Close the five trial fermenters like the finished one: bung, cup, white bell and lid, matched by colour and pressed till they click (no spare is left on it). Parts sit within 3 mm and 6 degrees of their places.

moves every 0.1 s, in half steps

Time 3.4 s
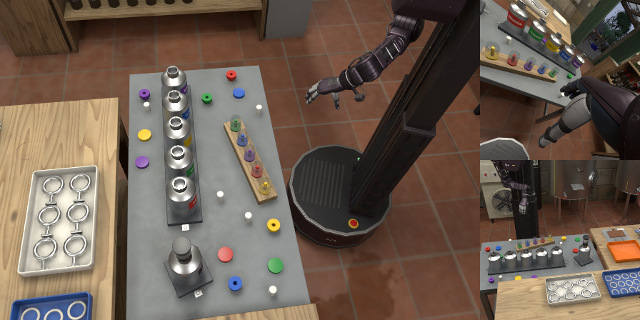C557 R577751471500600500403500523080t513490603i518589604m503590605r489590602l476588586e642710519

hold
B501502503
B505507512
B509515525
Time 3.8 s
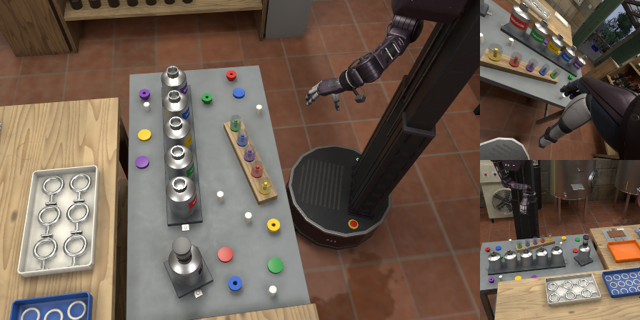C557 R576751469500600500402500521080t513490603i518589604m503590605r489590602l476588586e641710518

R494502496 B514523537
B518530547
B520535556
B523540564
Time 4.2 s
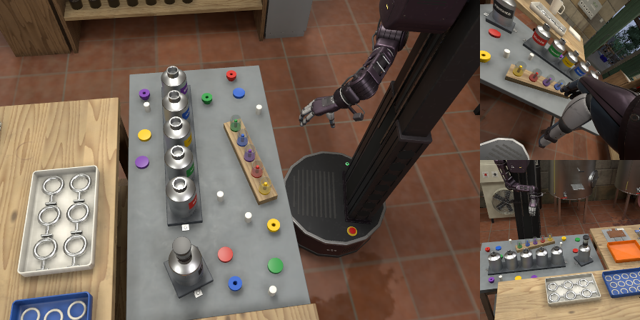C557 R569751447500600500400500506080t513490603i518589604m503590605r489590602l476588586e628710507

B525544570
B526546574
B526547576
R501500497 B526548577
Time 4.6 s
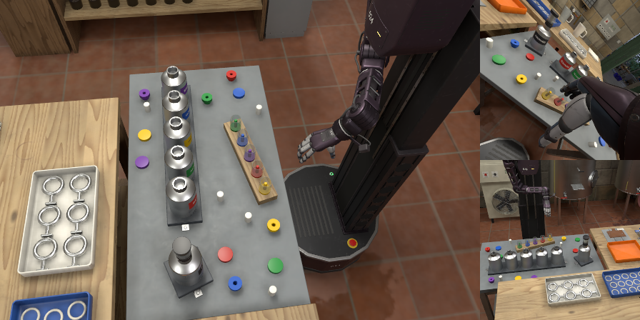C557 R567751414500600500401500483080t513490603i518589604m503590605r489590602l476588586e610710487

B525547575
B525545571
B523541565
B520535557
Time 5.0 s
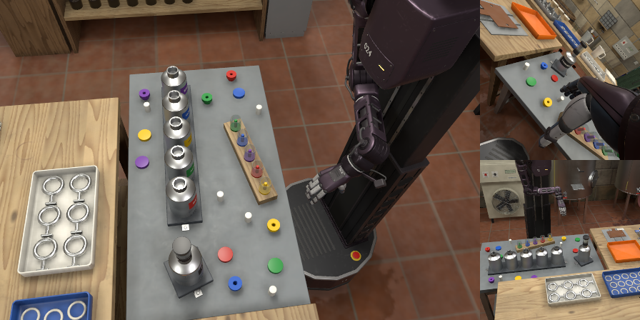C557 R571752383500600500407500463080t513490603i518589604m503590605r489590602l476588586e598710463

B517529548
B514523538
B510515525
B505508514
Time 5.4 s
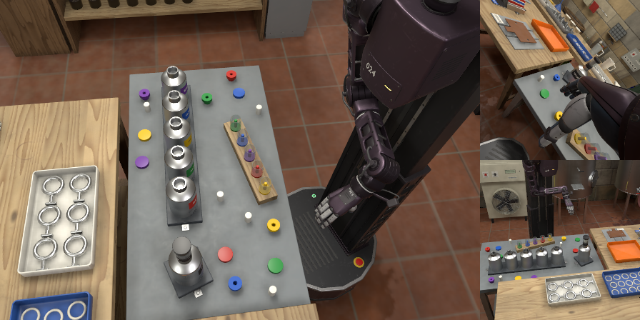C557 R576752369500600500411500454080t513490603i518589604m503590605r489590602l476588586e594710449

hold
hold
hold
hold
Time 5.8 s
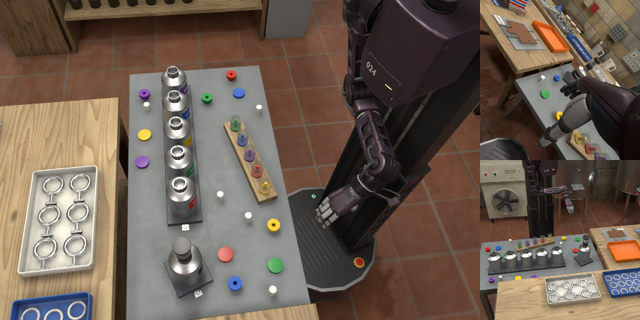C557 R576751370500600500412500453080t513490603i518589604m503590605r489590602l476588586e593710449

hold
hold
hold
hold
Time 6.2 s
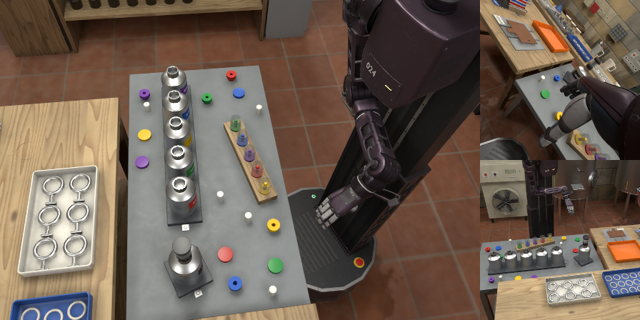C557 R576751369500600500412500453080t513490603i518589604m503590605r489590602l476588586e593710449

hold
Rr500499500
Ri501500500m501500500r500483501l501493503
Ri502500500r501456489l503469505
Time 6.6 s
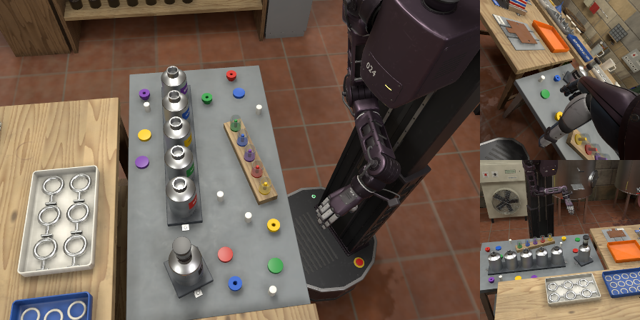C557 R576751369500600500412500453080t513490603i518589604m504590605r490579603l477583588e593710449

Rm502500500r502447464l506449488
Rr502464455l505454464
Rr501488466l505478461
Rl501497476
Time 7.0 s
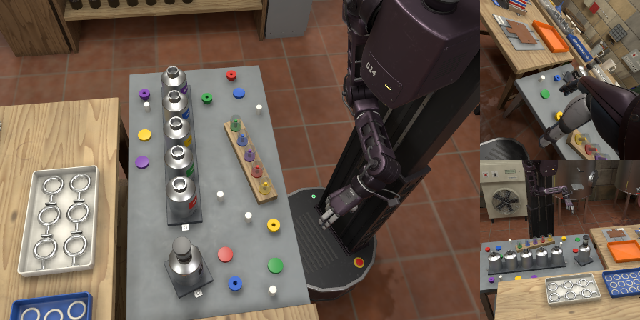C557 R576751369500600500412500453080t513490603i520589604m505590605r491534558l483532555e593710449

Rr500500496l500500494
Rl500500498
R497500497498498501500r500500499
R491496491496494502500
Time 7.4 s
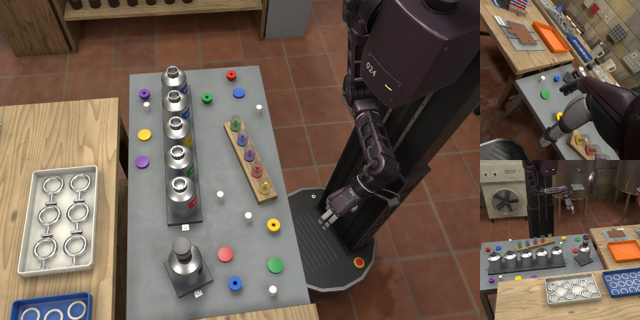C557 R575751369500600499412499452080t513489603i520589604m505590605r492534556l482533551e593710449

R484490481495486503500l500500499e464508499
R476484472490478502500e441510501
R469480466486470504500e422510503
R466476465485462507500e407506503
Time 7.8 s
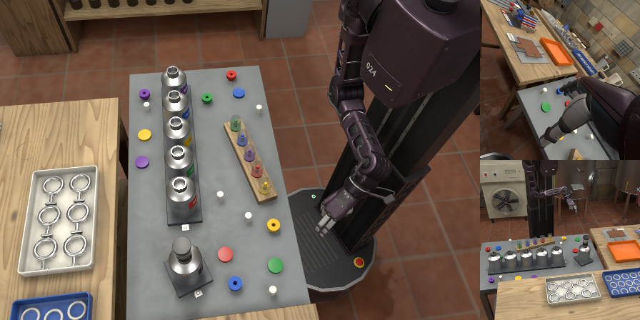C557 R571748363498600491422493438080t513489603i520589604m505590605r491534556l482533550e583711449

R464472466486456509500e392500504
R462468469488452508500e378490503
R459466479491448509500e366478505
R458466491493446510500e358464506
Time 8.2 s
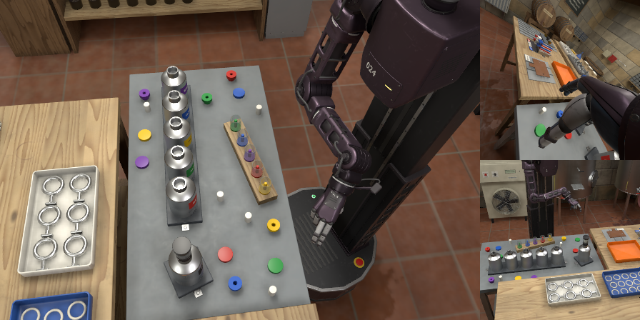C557 R563741357495598482448483416080t513489603i520589604m505590605r491534556l482533550e559710449

R458466504498444510500e357450509
R456466518504446509500e358434513
R453466531508450507500e366420516
R450466541511456506500e378408521
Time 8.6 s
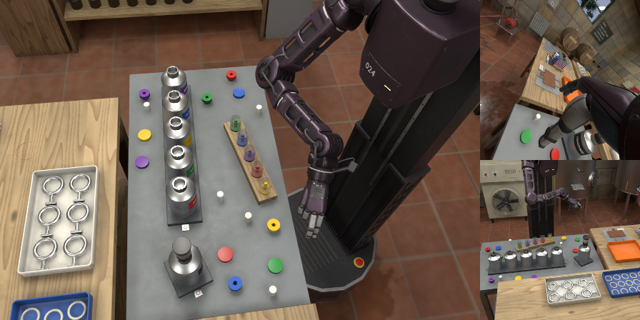C557 R553734362495598483483483403080t513489603i520589604m505590605r491534556l482533550e530697451

R448464550515462504500e390400524
R451462556516468501500e407396528
R454460557515474500500e422398532
R459460554514480498500e440404532
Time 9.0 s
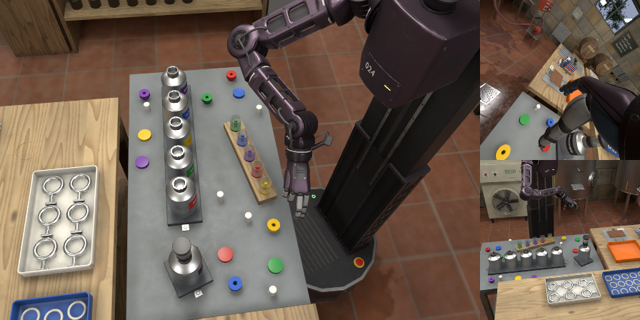C557 R543726373497600492504492400080t513489603i520589604m505590605r491534556l482533550e511677456

R466460551514486496500e454412530
R474464543511490495500e467426529
R480470533507494497500e478442523
R487476524505496497500e486456517
